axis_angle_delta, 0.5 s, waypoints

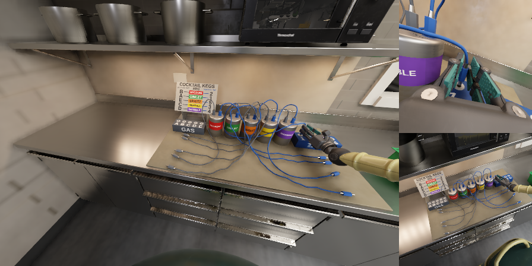R 897 -558 127, 97 22 1, 22 -97 -1, 18. Base. Camera 137 10 603, 80 10 -60, 13 -99 0

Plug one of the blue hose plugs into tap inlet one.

position: 0.0 0.0 -1.3; rotation: 0.43 0.70 -0.57 0.2; gripper: 0.0
base: 0.0 0.0 0.0
